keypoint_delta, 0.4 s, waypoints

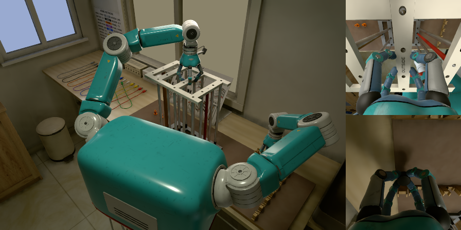R 436 885 822, 0 100 -1, -100 0 -1, 19, tips 0 -15 122, 17 0 122, 0 17 122, -16 0 122. L 55 526 945, -1 100 0, 100 1 -3, 38, tips 0 26 123, 26 0 122, 0 -26 123, -27 0 122. Base. Camera 946, -2 61 80, 100 3 0

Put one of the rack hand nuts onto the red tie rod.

R500500500485500499515500500t500524484i466500474m500465473r535500473 L500508499484501502513501501t499471484i476500489m491539471r538500476 B500500500
